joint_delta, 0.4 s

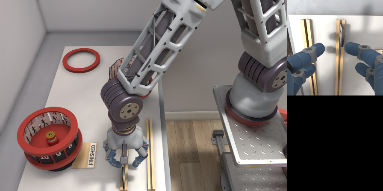R joints -27 26 116 0 38 25, 714 215 130, 0 -1 -100, 100 2 0, 29, tips 18 -23 146, 18 22 146, -18 41 147, -18 -41 146. Torso joints 411. Base. Camera 677 619 807, -2 -70 -72, -100 3 0

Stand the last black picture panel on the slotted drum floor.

R491504499504492524501t500501500i500500500m500500500r500500500 B500500500
